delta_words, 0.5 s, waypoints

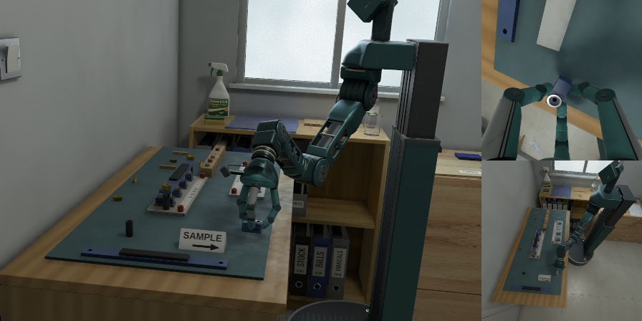R 57 504 1213, -8 96 -26, 27 27 92, 31, tips 0 -25 152, 19 11 152, -21 12 152. Base. Camera 1409, 1 27 96, 100 -5 0

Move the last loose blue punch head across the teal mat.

R right 8 down 9 near 10 tipnear 1 ccw 1 close 15t500508497i499496499m501495499 B500500500
